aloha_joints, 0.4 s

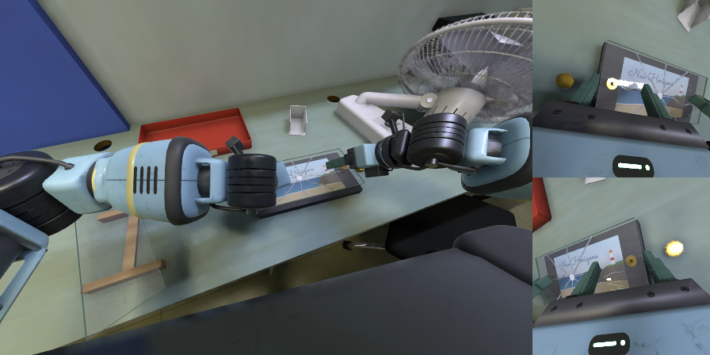R joints 96 78 -70 132 -118 59 61, 486 -290 810, 52 24 -82, 4 -97 -25, 77. L joints 114 10 -90 114 -134 88 111, 473 -67 809, 53 -20 -83, 4 -96 26, 74. Torso joints 296. Base. Camera 219 -15 1187, 58 -12 -81, -21 -98 0
[1.993, 0.171, -1.571, 1.994, -2.333, 1.544, 1.933, 0.68, 1.679, 1.355, -1.221, 2.312, -2.060, 1.024, 1.065, 0.70, 0.296, 0.000, 0.000, 0.000]

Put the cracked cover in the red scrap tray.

[1.992, 0.141, -1.569, 1.964, -2.333, 1.546, 1.931, 0.68, 1.683, 1.331, -1.222, 2.325, -2.080, 1.048, 1.098, 0.70, 0.296, 0.000, 0.000, 0.000]
